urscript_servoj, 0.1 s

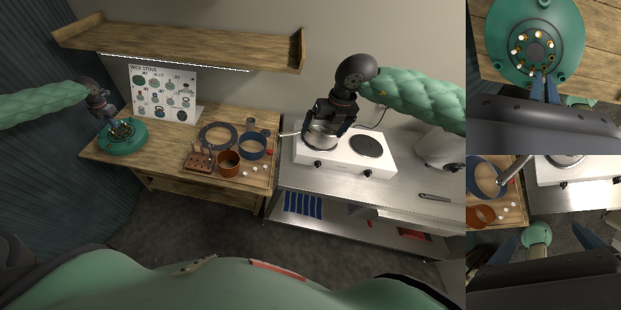R joints 71 61 -71 130 -96 97 -113, 587 -258 1124, 0 0 -100, 0 -100 0, 110. L joints 68 74 -83 88 84 -75 7, 730 663 943, 0 0 -100, -14 -99 0, 7. Torso joints 806. Base. Camera 137 10 1557, 60 5 -80, 9 -100 0
servoj([1.2431, 1.0724, -1.2368, 2.2711, -1.6668, 1.7009, -1.9754]) # right
rq_move(0) # right
servoj([1.1791, 1.2847, -1.4464, 1.5399, 1.4681, -1.3076, 0.1230]) # left
rq_move(239) # left
set_torso([0.806])
set_base([0.000, 0.000, 0.0000])

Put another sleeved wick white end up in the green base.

servoj([1.2437, 1.0732, -1.2360, 2.2725, -1.6656, 1.7015, -1.9748]) # right
servoj([1.1707, 1.2822, -1.4518, 1.5374, 1.4624, -1.2922, 0.1250]) # left
rq_move(255) # left
set_base([0.000, 0.000, -0.0003])
